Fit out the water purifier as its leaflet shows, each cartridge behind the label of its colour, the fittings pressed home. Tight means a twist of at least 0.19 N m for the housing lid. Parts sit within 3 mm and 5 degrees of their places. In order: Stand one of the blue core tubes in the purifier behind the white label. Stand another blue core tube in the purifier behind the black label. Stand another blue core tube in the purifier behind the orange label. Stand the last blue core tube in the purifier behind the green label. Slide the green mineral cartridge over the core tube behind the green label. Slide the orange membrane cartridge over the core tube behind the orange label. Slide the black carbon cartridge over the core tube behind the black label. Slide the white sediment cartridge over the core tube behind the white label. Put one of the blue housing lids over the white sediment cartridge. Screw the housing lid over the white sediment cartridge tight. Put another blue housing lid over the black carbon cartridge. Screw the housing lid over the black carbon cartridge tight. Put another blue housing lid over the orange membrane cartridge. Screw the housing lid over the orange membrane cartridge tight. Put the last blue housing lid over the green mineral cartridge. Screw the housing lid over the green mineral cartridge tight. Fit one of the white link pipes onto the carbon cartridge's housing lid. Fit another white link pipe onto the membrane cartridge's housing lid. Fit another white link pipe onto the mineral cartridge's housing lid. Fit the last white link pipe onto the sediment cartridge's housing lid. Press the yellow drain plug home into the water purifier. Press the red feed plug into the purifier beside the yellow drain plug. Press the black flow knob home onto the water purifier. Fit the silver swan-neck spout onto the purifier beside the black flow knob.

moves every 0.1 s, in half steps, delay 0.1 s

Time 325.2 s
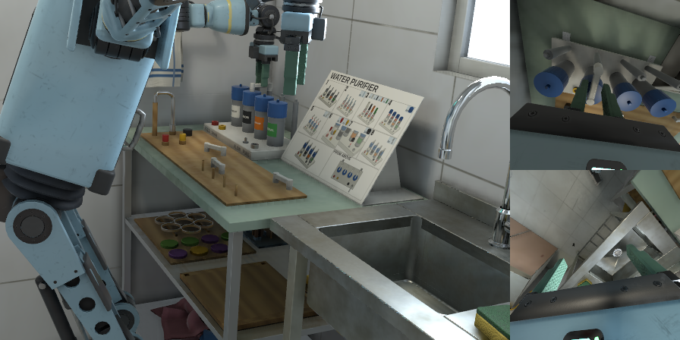C517 R520553547500600500519500598110e473502486 L511591793499600500544501410026e441538758

L476476458500514500500
L464502434500526500500
L451524416500540500500
L445534405500554500500
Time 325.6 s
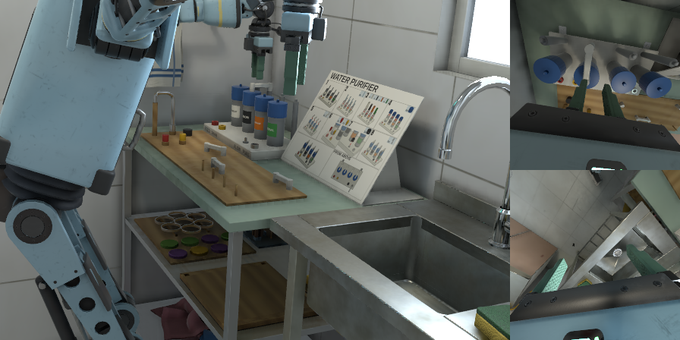C517 R520553547500600500519500598110e473502486 L505588782500600501531501405029e427538762

L442540398498562501500
L444542397498564501500
L444546399498564501500
L445550401499564503500
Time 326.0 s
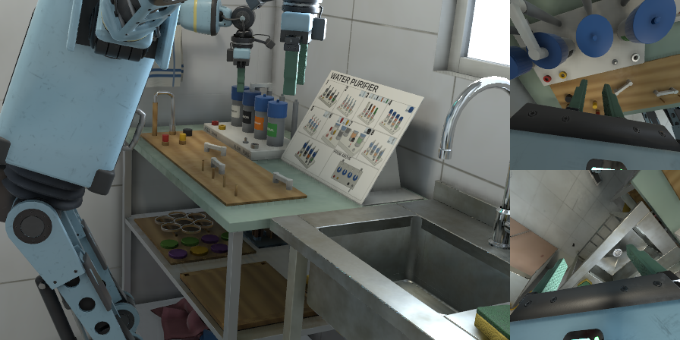C517 R520553547500600500519500598110e473502486 L492596761501600501485501401029e412538763

L446558405499558503500
L451566411498550501500
L462574429498534501500
L471576449498520501500
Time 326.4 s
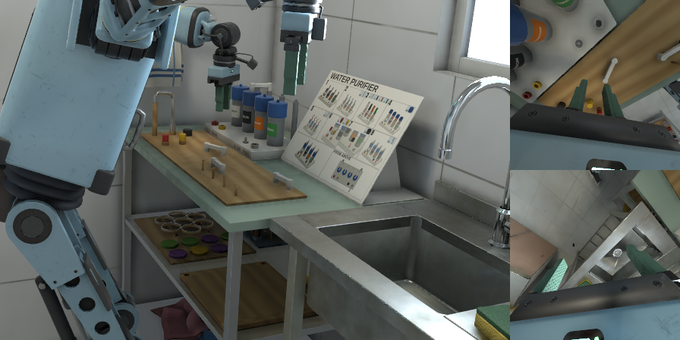C517 R520553547500600500519500598110e473502486 L480609741500600501448501415029e407539763

L486564473
L497548491
L499530498
L498514501
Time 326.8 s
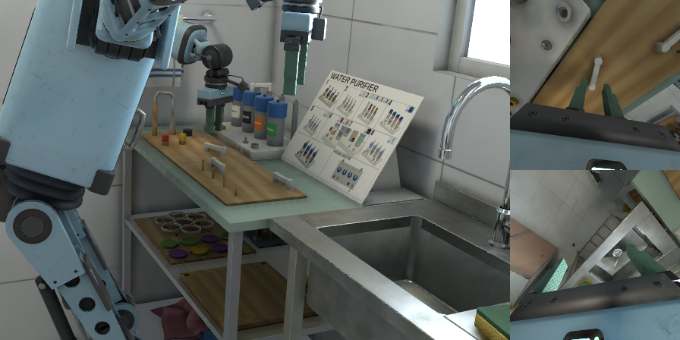C517 R520553547500600500519500598110e473502486 L477622736500600500443500418029e409542763

L500506500
hold
hold
hold
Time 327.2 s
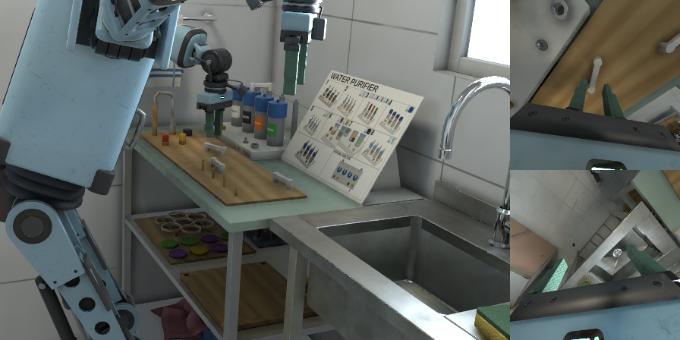C517 R520553547500600500519500598110e473502486 L477623736500600500443500418029e409542763

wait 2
L504518501e511500500
L511536500
L510540498
L502538499
